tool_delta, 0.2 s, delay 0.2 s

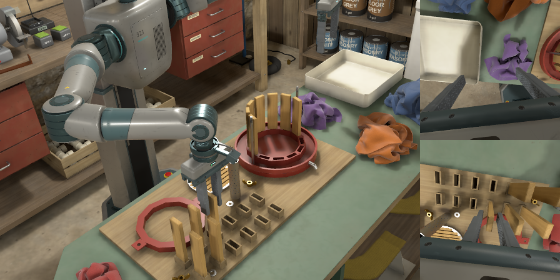R -67 832 874, 0 100 0, -71 0 -71, 34. L 368 710 1562, 0 100 0, -51 0 -86, 128. Base. Camera 967, -5 58 81, 100 9 0

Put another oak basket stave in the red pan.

R500500493500500500466 L500500500500500500500 B500500500
